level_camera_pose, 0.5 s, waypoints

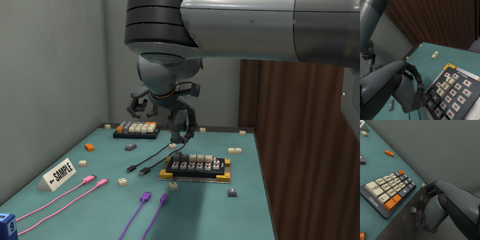R -125 315 1210, 0 100 0, -100 0 -8, 9, tips 18 28 107, 25 64 109, 6 44 74, -13 41 66. L 5 289 874, 0 100 0, -39 0 -92, 4, tips 17 -31 107, 25 -59 109, 6 -44 67, -13 -41 59. Camera 348, 0 26 97, 100 0 0
R469579553500600500400500492009t500500500i500500500m500500500r500500500 L501572468500600500461500408004t500500500i500500500m500500500r500500500

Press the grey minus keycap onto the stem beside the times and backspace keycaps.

L500573463499600500422499438000t501497499i500504498
